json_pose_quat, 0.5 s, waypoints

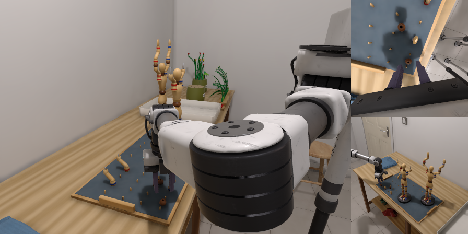R 596 31 73, 0 -2 -100, -87 -50 1, 34. Base. Camera 395 523 486, 30 -89 -34, -94 -33 1
{"arm": {"position": [0.596, 0.031, 0.073], "rotation": [0.009, 0.865, -0.502, 0.004], "gripper": 0.034}, "base": [0.000, 0.000, 0.000]}

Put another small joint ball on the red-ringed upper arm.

{"arm": {"position": [0.597, 0.038, 0.059], "rotation": [0.008, 0.866, -0.500, 0.004]}}
